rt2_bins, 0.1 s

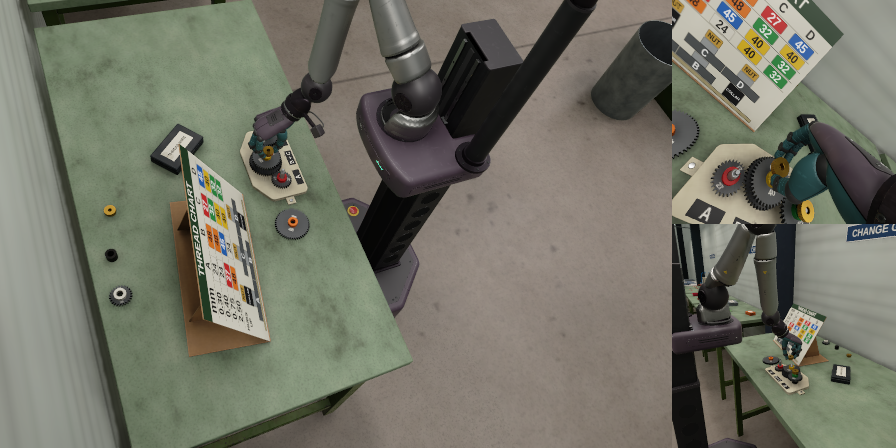R 364 -114 104, 0 1 -100, 100 -2 0, 21, tips 15 26 124, 24 61 126, 7 63 125, -10 43 56, -22 42 51. Base. Camera 723 669 1335, -32 -37 -87, -91 37 18

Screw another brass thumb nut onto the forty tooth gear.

0 128 127 128 128 128 128 238 128 128 128 128 128 128 128 128 128 128 128 128 128 128 128 128 128 128
